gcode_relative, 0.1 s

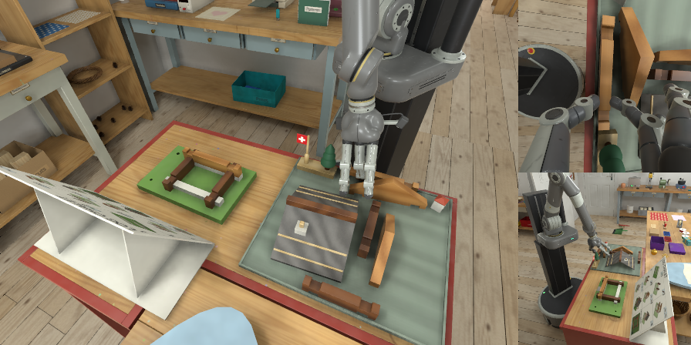R 305 247 47, -2 28 -96, 83 54 14, 14, tips 0 -19 175, 30 105 171, 0 18 177, -30 105 172. Camera 817 610 633, -32 -62 -71, -86 51 -5

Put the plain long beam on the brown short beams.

G91 G1 X0.3 Y0.2 Z5.4 A0.0 B0.0 C0.0 S0.0
M100 (index) 0.0 -2.1 0.4
